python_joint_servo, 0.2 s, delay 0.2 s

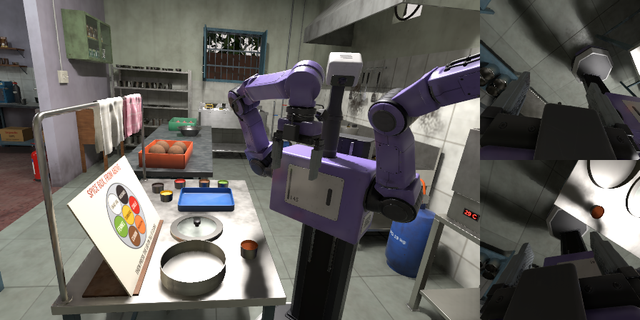R joints 152 7 73 81 11 -118 107, 356 44 376, 0 0 -100, 0 -100 0, 94. L joints 155 -14 -76 76 83 -140 -11, 342 478 452, 0 0 -100, 0 -100 0, 94. Torso joints 635. Base. Camera 916 343 573, -73 -62 -28, -66 75 6
right.servo_j([2.656, 0.126, 1.268, 1.414, 0.194, -2.063, 1.865])
right.gripper.move(0.094)
left.servo_j([2.707, -0.242, -1.333, 1.326, 1.447, -2.441, -0.193])
left.gripper.move(0.094)
torso.move(0.635)
base.move(0.000, 0.000, 0.000)

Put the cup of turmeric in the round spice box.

right.servo_j([2.658, 0.126, 1.269, 1.415, 0.194, -2.063, 1.866])
left.servo_j([2.710, -0.244, -1.332, 1.327, 1.448, -2.442, -0.191])
base.move(0.017, -0.002, -0.220)
